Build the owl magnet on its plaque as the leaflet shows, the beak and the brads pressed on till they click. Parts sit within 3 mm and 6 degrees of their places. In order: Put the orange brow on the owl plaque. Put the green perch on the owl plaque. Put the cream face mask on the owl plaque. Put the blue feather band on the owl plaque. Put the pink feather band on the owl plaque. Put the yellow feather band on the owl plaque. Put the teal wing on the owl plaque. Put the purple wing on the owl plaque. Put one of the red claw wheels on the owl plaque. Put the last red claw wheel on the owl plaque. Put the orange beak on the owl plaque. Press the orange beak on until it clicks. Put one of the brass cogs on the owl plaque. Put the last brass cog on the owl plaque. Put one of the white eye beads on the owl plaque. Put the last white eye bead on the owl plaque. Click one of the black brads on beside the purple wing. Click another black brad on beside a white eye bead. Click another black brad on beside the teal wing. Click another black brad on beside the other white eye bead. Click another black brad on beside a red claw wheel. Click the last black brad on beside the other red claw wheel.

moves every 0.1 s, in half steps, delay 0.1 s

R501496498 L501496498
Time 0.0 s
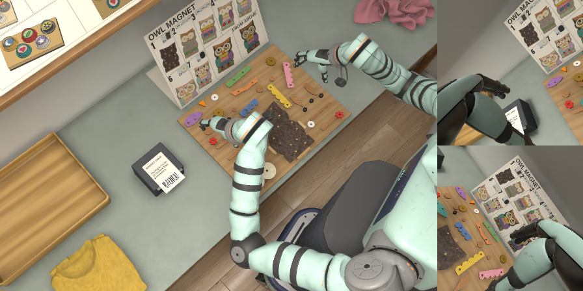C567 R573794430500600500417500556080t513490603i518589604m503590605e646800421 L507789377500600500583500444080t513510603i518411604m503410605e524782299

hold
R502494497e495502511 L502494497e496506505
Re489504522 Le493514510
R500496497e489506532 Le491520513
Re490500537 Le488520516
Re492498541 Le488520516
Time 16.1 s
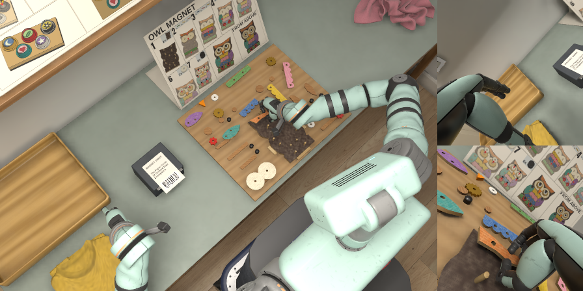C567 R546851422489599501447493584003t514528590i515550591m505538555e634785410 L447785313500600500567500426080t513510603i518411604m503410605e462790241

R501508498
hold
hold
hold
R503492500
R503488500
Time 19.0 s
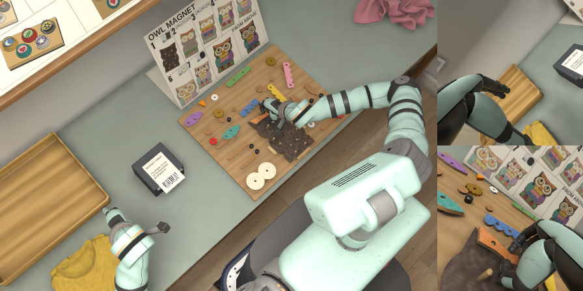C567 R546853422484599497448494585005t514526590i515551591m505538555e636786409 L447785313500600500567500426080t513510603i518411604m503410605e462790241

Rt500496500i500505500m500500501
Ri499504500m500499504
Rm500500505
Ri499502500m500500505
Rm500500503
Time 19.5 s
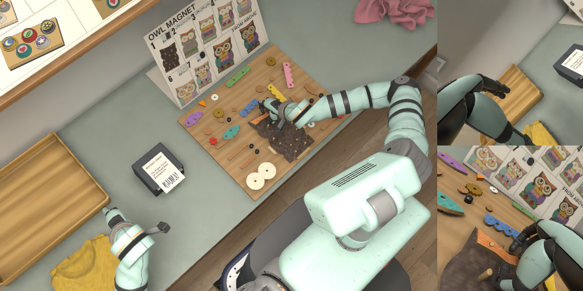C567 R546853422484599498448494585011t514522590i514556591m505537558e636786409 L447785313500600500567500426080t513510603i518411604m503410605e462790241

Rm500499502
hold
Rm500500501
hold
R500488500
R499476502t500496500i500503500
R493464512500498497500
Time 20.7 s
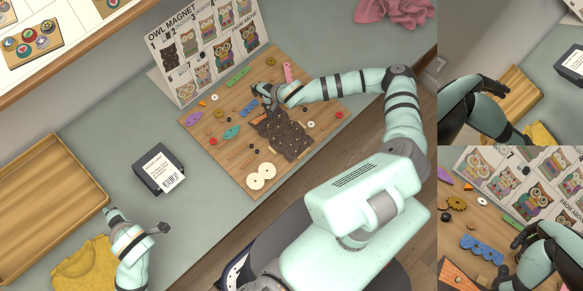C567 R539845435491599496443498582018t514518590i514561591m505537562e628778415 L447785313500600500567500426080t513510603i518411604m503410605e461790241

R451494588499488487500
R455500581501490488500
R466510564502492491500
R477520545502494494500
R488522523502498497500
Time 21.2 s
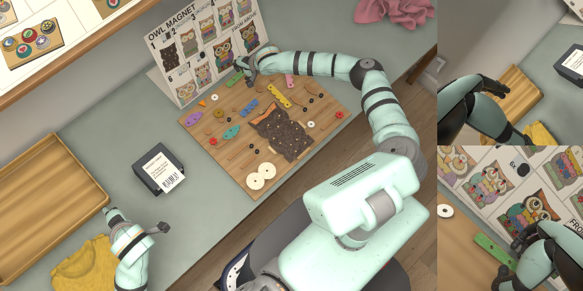C567 R526846458503600494435506576018t514518590i514561591m505537562e606776417 L447785313500600500567500426080t513510603i518411604m503410605e461790241

R497518508
R502510501
hold
hold
hold
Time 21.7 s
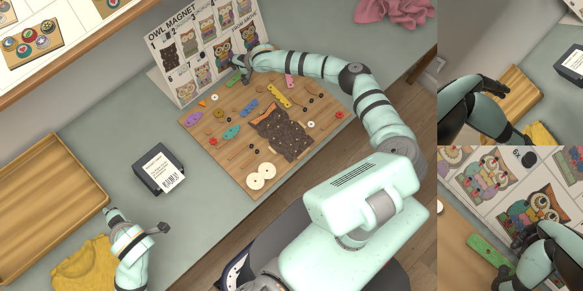C567 R524850461504600495435507575018t514518590i514561591m505537562e600779415 L447785313500600500567500426080t513510603i518411604m503410605e461790241

R503502500
R503508500500498500500
R501514498
R502518497
R504516498
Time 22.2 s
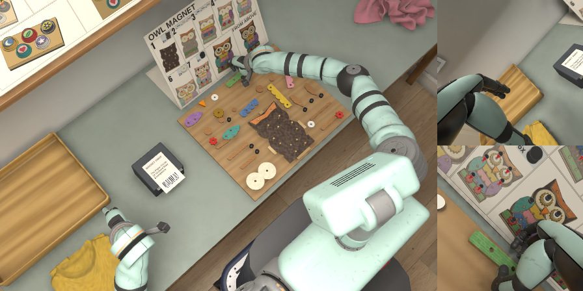C567 R524853461504600495434507575018t514518590i514561591m505537562e600780414 L447785313500600500567500426080t513510603i518411604m503410605e461790241

R501510498
R501504498
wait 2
Rt500502500i500498500
Rt500505500i500495500
hold
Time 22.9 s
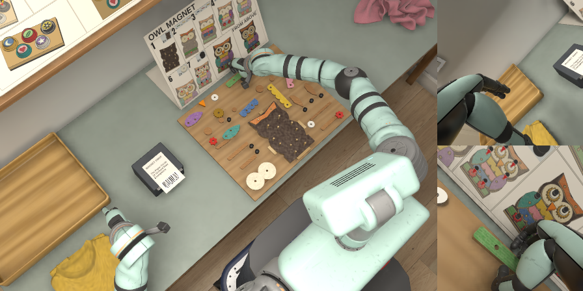C567 R524856461504600495434507575017t514519590i514560591m505537562e598782414 L447785313500600500567500426080t513510603i518411604m503410605e461790241

Ri500495500
Ri501495500
Rt501501500i501495500
Rt501502500i501495500
Rt500499500i500499500
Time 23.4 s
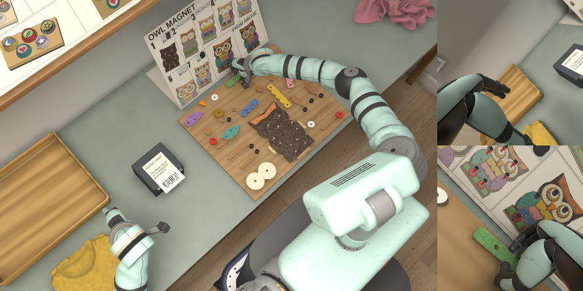C567 R524856461504600495434507575009t514523590i515553592m505537562e599782414 L447785313500600500567500426080t513510603i518411604m503410605e461790241

Rt500502499i500498498m500500498
Rm500500497
Rt500503499i500497499
R503492500m500500497
R503484500
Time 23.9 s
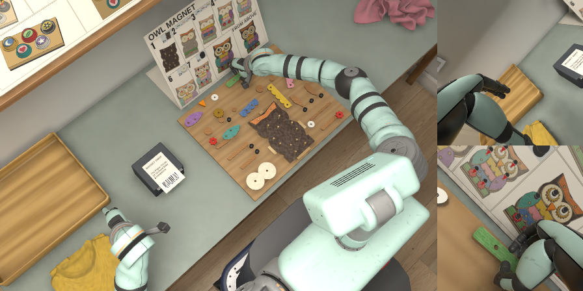C567 R524855461504600495434507575008t514524590i515553591m505537560e599782414 L447785313500600500567500426080t513510603i518411604m503410605e461790241

R502476497m500500497
R506470492498500499500
R517462477
R530456460498502499500e548468515
R545466439497502498500
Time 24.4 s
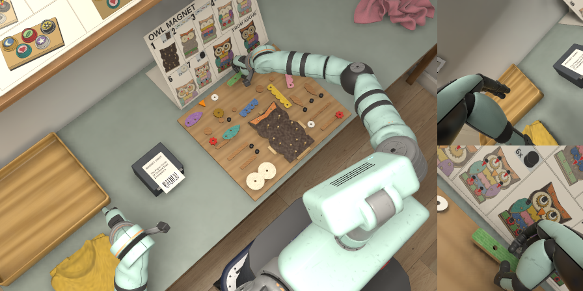C567 R526849459505600494434508575008t514524590i515552592m506537556e604778416 L447785313500600500567500426080t513510603i518411604m503410605e461790241

R558480421495502496500
R564492413494502495500
R564496413494500495500
R564498413494500495500
R565498411494502495500
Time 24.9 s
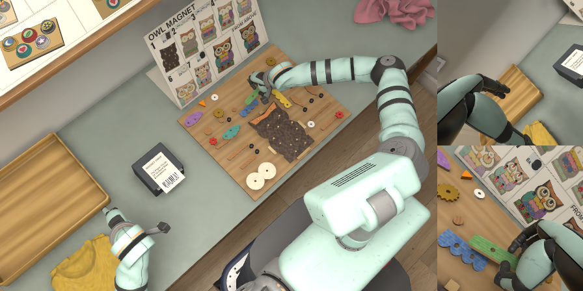C567 R541844438508599492436511576007t514524590i515552592m506537556e623772417 L447785313500600500567500426080t513510603i518411604m503410605e462790241

R565498411494502495500
R564498413494502495500e543484492
R564498413494502495500
R562500412494502495500
R560500415494502495500t500502500i501496499
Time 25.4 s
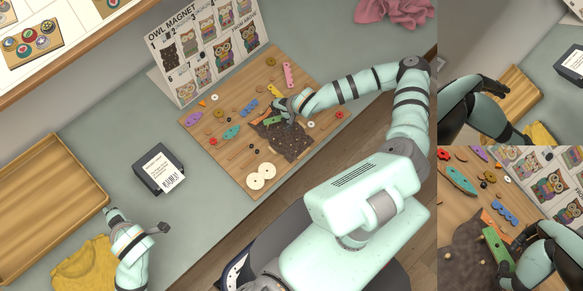C567 R559844414511599487438517576007t515525590i515552591m506537556e637769414 L447785313500600500567500426080t513510603i518411604m503410605e461790241

R557500423494500495500t500502500
R547502435495500496500t500504501i500497501m500500506
R537506450i500497501
R522512469497500498500t500504501i500496501
R508508489t500504500i501496500
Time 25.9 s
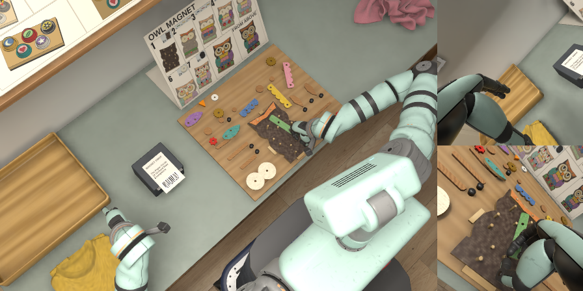C567 R572845395513598484439521576000t515529590i516547592m506536560e646769411 L447785313500600500567500426080t513510603i518411604m503410605e461790241

Rt500504500
Rt500504500
R501496498t500498500i499506500
R502490501502506501500t500491500i499511500
R499484504505514504500t499486501i497516500
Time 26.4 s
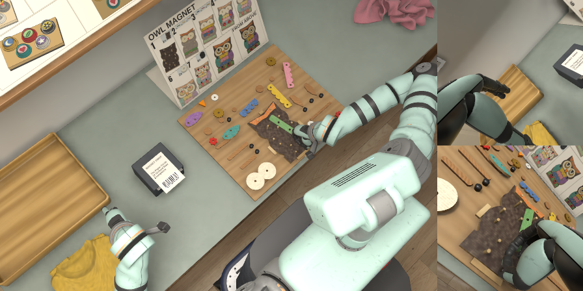C567 R573846394514597482439523576000t515533591i516545592m506537562e646770410 L447785313500600500567500426080t513510603i518411604m503410605e461790241

R495488511510526507500t499488500i498512500
R491494518515542511500
R487496525520556510500
R484498528526564509500
R483498530530568507500
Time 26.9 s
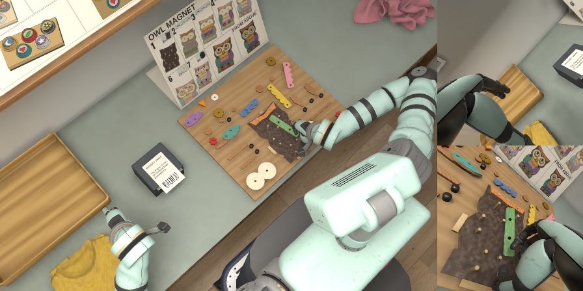C567 R571844398503599490466510593017t514519591i514560592m506537562e643777410 L447785313500600500567500426080t513510603i518411604m503410605e461790241

R480498527531568505500e455626450
R474496525530564502500e464680384
R478498526528562498500e450700317
R488500526525560493500e419662299
R493502522523558489500e399594344
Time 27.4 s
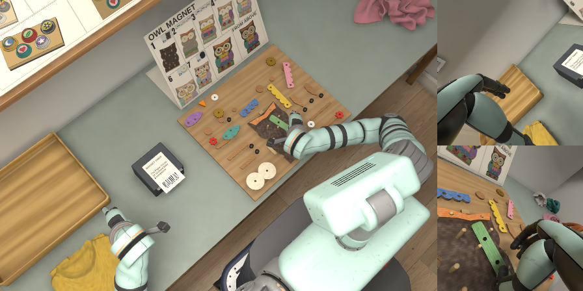C567 R564844408501599516527485595018t514518591i514561592m506537562e631816385 L447785313500600500567500426080t513510603i518411604m503410605e461790241

R493506517521548488500e409540408
R491510513517536490500e429514451
R493512510512524494500e456506475
R499512504507512498500e480502490
Re495500496
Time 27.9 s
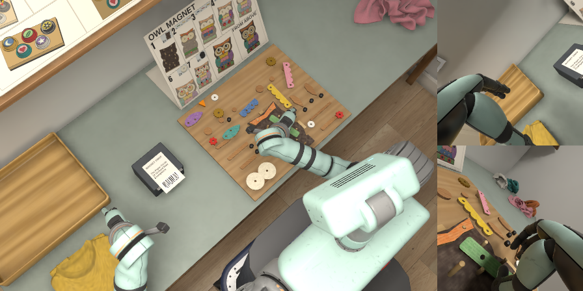C567 R562846413518595526560468573018t514518591i514561592m506537562e609829360 L447785313500600500567500426080t513510603i518411604m503410605e461790241

R503500500
hold
hold
hold
hold
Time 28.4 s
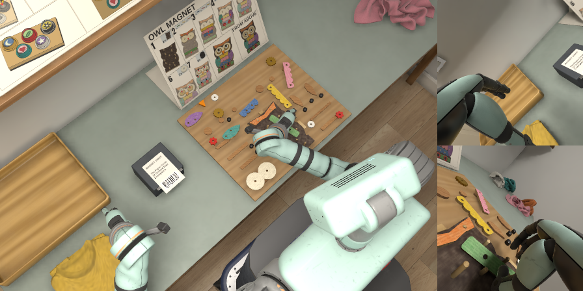C567 R562847413519594527561467572018t514518591i514561592m506537562e609829360 L447785313500600500567500426080t513510603i518411604m503410605e462790241

hold
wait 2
R503502502
R503508502
R503514500
R503520500e504502498
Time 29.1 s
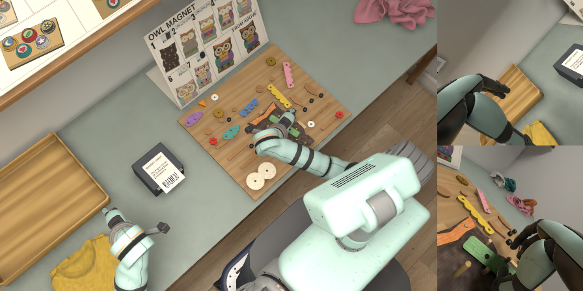C567 R562848413519594527561467572018t514518591i514561592m506537562e609829360 L447785313500600500567500426080t513510603i518411604m503410605e462790241

R503518500e504502495
R503510500t500503500i500497500e502502497
R501504498t501505500i501495500e501500498
Ri501495500
Ri501495500
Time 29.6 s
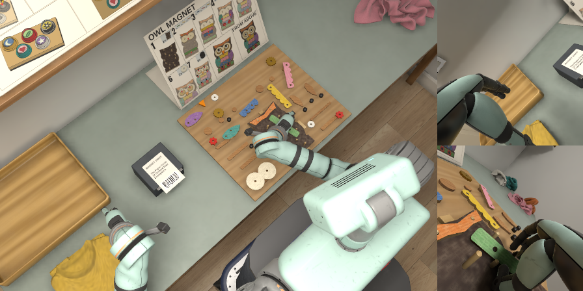C567 R562852413518594527561467572015t514520591i514558592m506537562e610829360 L447785313500600500567500426080t513510603i518411604m503410605e461790241

Ri500495500
Rt500503499i500495500
Rt501504499i501495500
Rt501505500i501495500
Rt500501499i500498498
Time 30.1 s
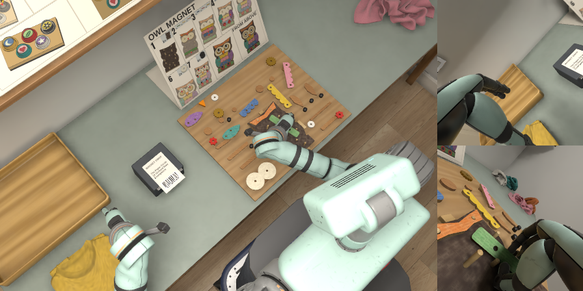C567 R562852413518595527561468572009t514522591i515552592m506537562e610829360 L447785313500600500567500426080t513510603i518411604m503410605e461790241

Rt500503498i500497497m500500498
R503500502m500500497
R503494502
R503488502m500500497
R504482501e495502489
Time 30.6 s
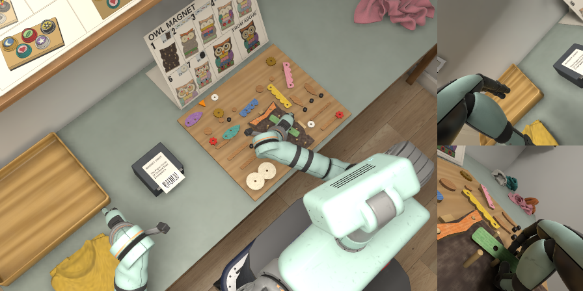C567 R562852413518594527561467572008t514523591i515552592m506537559e610829360 L447785313500600500567500426080t513510603i518411604m503410605e461790241

R503480500e492502487
R503478500m500500498e493502490
R503478500e492502491
R503478500500498500500e493500492
R504476498500496500500e498500493
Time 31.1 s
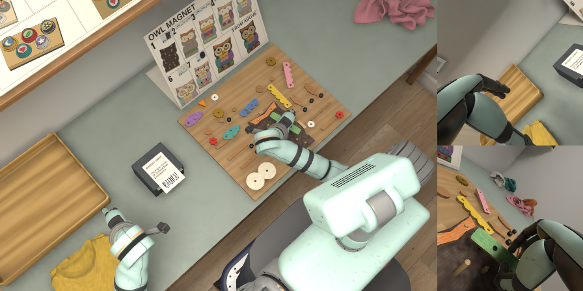C567 R562847413518594527561467572008t514523591i515552592m506537556e608830357 L447785313500600500567500426080t513510603i518411604m503410605e461790241

R508470493495486504500e515502493
R512468487490472507500e534504498
R516474482484460508500e557500507
R518486479478454509500e573494519
R519494477477452508500e578488525
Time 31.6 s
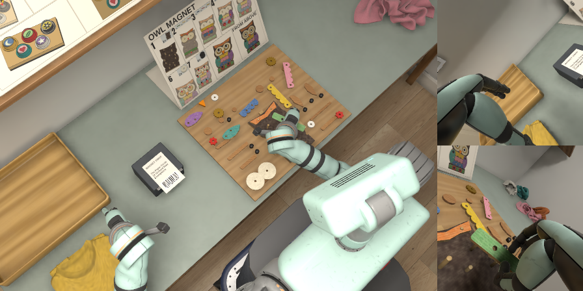C567 R564840410507598521542478588008t514524590i515552592m506537556e619829357 L447785313500600500567500426080t513510603i518411604m503410605e462790241

R519498477476452505500e576484528
R518498479476452502500
R515498479476450502500
R515498479476450499500
R515498479475452497500e554468537
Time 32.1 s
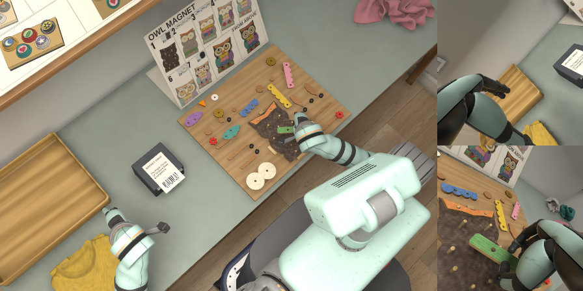C567 R568840403499600502501498600008t514524590i515552591m506537556e636825364 L447785313500600500567500426080t513510603i518411604m503410605e462790241

R515500479475452494500
R515500479476452492500
R514506478477452491500
R511516478480454490500
R509526484484464491500
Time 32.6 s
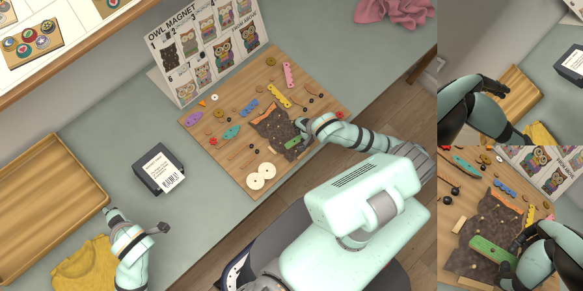C567 R572840397509598482457521588008t514524590i515552591m506537556e648816373 L447785313500600500567500426080t513510603i518411604m503410605e461790241

R508530489488476493500
R505524494492488497500
R502518497498496499500
hold
R501500498500500500500
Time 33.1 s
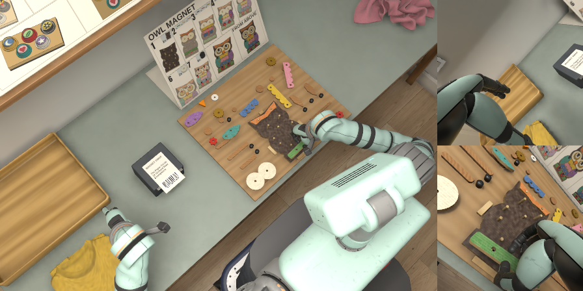C567 R574847394519595476441531575008t514524590i515552592m506537556e651814374 L447785313500600500567500426080t513510603i518411604m503410605e461790241

hold
hold
R503494500500500503500
R503492500502498507500
R502494497505496516500
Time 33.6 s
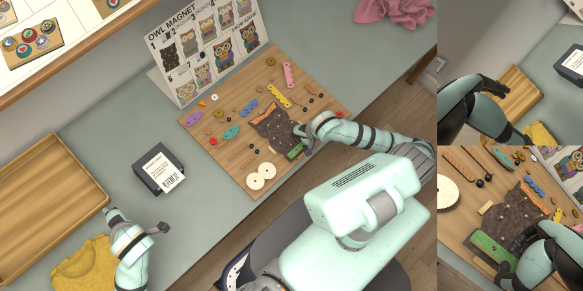C567 R574847394517596477440529574008t514524590i515552592m506537556e652813374 L447785313500600500567500426080t513510603i518411604m503410605e461790241

R502496497511496525500
R505498496512496531500
R507500498512494531500
R504500498509494524500
R503502500507498515500
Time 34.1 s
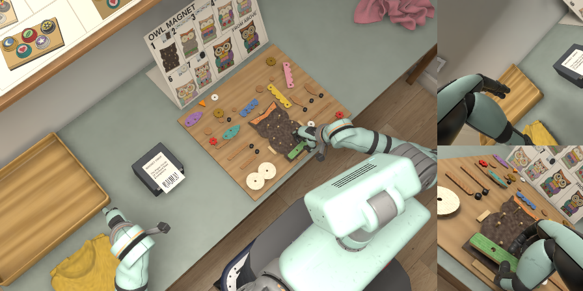C567 R574847393495599486432507573008t514524590i515552592m506537556e662811364 L447785313500600500567500426080t513510603i518411604m503410605e461790241

R501506498502500507500
R501508498500500503500
hold
hold
hold
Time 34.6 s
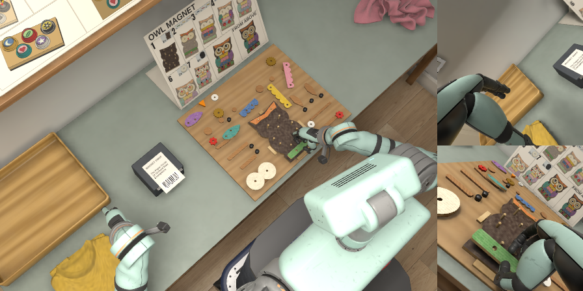C567 R573849393490599487432503573008t514524590i515552592m506537556e665810361 L447785313500600500567500426080t513510603i518411604m503410605e461790241

R501504498500500497500t499501500
R501512498499500492500
R501512498499500492500
R501510498499500492500i501497499
R503506500t500500499i500499500
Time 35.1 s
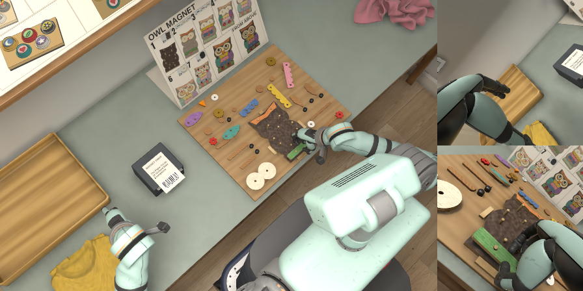C567 R573852393496599487432507573008t514524591i515552591m506537556e663811361 L447785313500600500567500426080t513510603i518411604m503410605e461790241

Ri500501500
Rt500498500i500502500
Rt500497500i500502500
Rt500495501i499506500m500500502
Rt500497500i499506500m500500504
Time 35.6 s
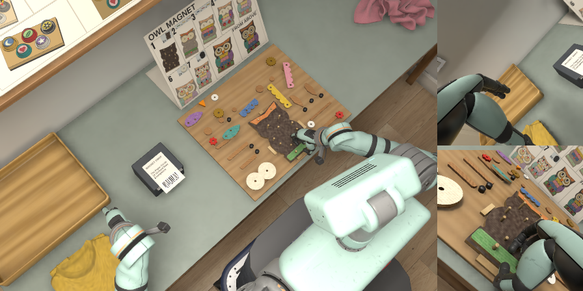C567 R574852393497599486432508573011t514521590i515554592m506537556e662811362 L447785313500600500567500426080t513510603i518411604m503410605e461790241

Rm500500505
hold
Rm500500503
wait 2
R501496498
R501488498
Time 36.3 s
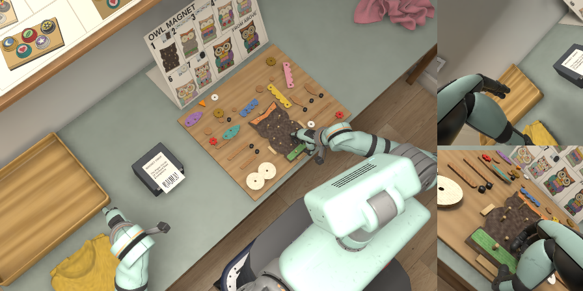C567 R574852393497599486432508573016t514519591i514560592m506537562e662811362 L447785313500600500567500426080t513510603i518411604m503410605e461790241

R500478497t500497500i500503500
R490468490t499492500i499508500
R476464482503500500500t498492500i499508500
R453472466506500499500t499494500
R435482450508502499500
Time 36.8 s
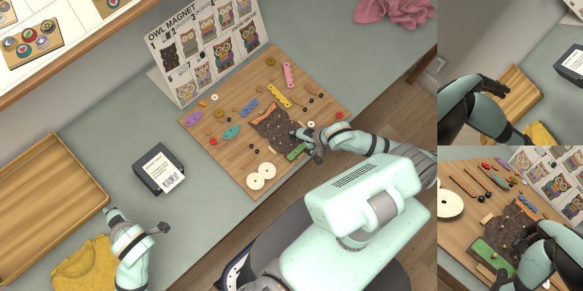C567 R571847391497599487432507573026t513513591i513566592m506537562e659813363 L447785313500600500567500426080t513510603i518411604m503410605e461790241

R424490442510502497500
R422494440510500497500
R425496443508500499500
R433500449508500499500
R448508459506500499500
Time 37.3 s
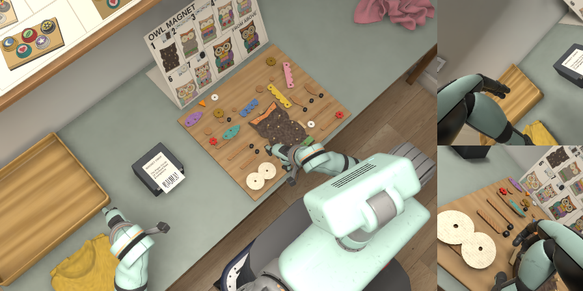C567 R550845377499600496433503574030t513510591i513568592m506537562e636827356 L447785313500600500567500426080t513510603i518411604m503410605e461790241

R464516471504500501500e466508495
R480516483e486502505
R495514494
R501508498500500500500
hold
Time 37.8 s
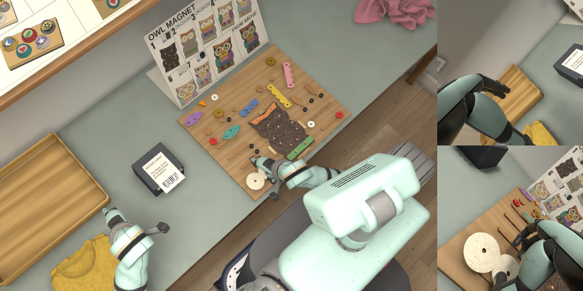C567 R541848370500600500433500574030t513510591i513568592m506537562e627829354 L447785313500600500567500426080t513510603i518411604m503410605e461790241

hold
R501500498499498502500
R502506497
R504514498
R503520500
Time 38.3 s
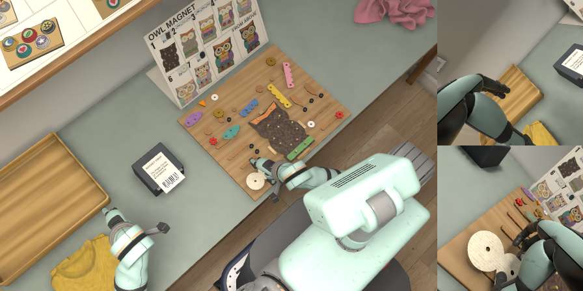C567 R541851369500600500432500574030t513510591i513568592m506537562e628829354 L447785313500600500567500426080t513510603i518411604m503410605e461790241

R503518500
R503510500
R503504500
hold
hold
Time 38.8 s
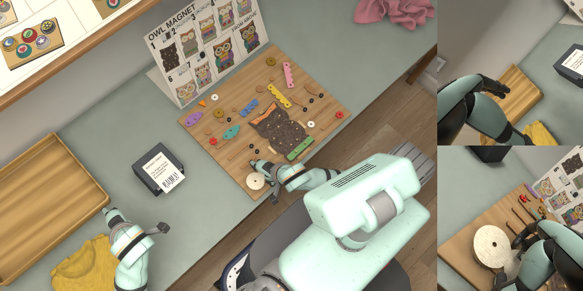C567 R541854369500600500432500574030t513510591i513568592m506537562e629829355 L447785313500600500567500426080t513510603i518411604m503410605e461790241

Rt500502500i500497500
Rt501505500i501495500
Ri501495500
Rt501505500i501495500
Ri500495500
Ri500495500
Ri500495500
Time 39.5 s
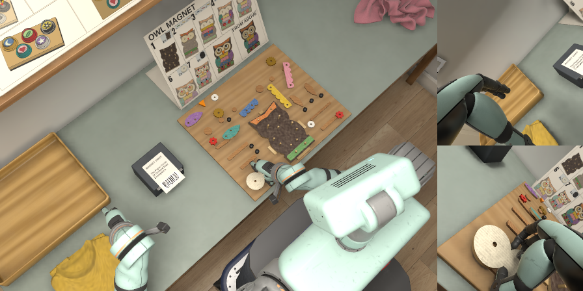C567 R541854369500600500432500574020t514516591i514561592m506537562e629829355 L447785313500600500567500426080t513510603i518411604m503410605e461790241

Rt500500499i501497499m500500499
Rt500504498i501495497m500500497
Rt500508498i501492496
Rm500500497
R503492500t501509497i502489496m500500497
R503484500
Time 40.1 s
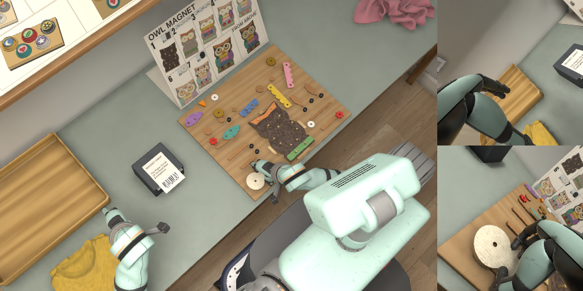C567 R541854369500600500432500574019t514517591i514559591m506537559e629829355 L447785313500600500567500426080t513510603i518411604m503410605e461790241

R502478501m500500497
R502472507
R508464526e495498514
R515462548t500509497m500500498
R520472574
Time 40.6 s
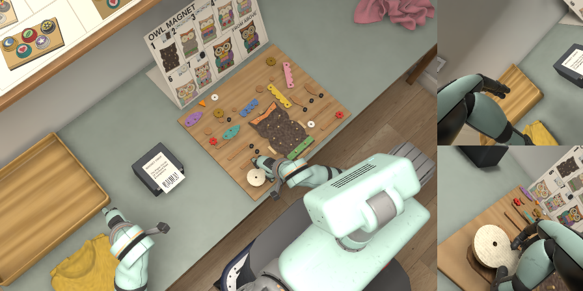C567 R542848372500600499432500574018t514517591i514560592m506537556e628829355 L447785313500600500567500426080t513510603i518411604m503410605e461790241

R524486592
R527494602m500501498
R527496602e530470567
R526496596
R525496591
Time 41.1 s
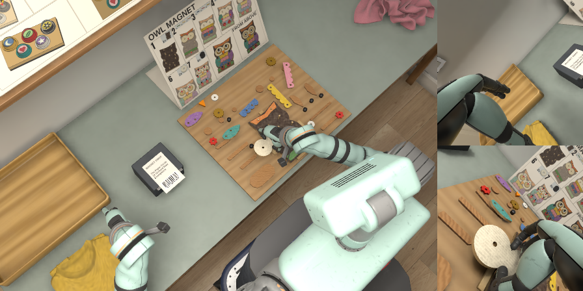C567 R548845397500600499432501574019t514517591i514559592m506538553e634824370 L447785313500600500567500426080t513510603i518411604m503410605e461790241

R522498575
R515498558
R510502534
R507508515
hold
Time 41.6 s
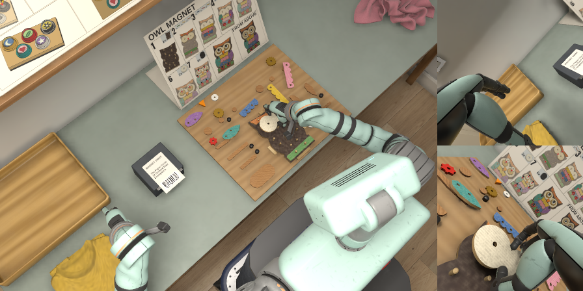C567 R552845416500600499432501574019t514517591i514559592m506538552e638817379 L447785313500600500567500426080t513510603i518411604m503410605e461790241

R503500500
hold
hold
R501500498501496498500
R501504498500494497500
